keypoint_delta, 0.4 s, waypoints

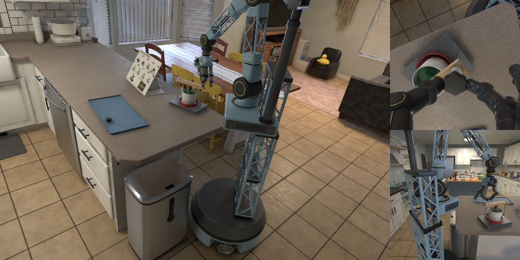R 124 665 1788, -1 100 1, 28 1 -96, 31, tips 0 -28 175, 30 95 177, 0 26 178, -30 98 176. Base. Camera 923, 5 52 85, 100 -10 0

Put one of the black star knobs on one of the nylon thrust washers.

R499508498504501486496501513t500513496i500500500m500481494r500499500 B500500500
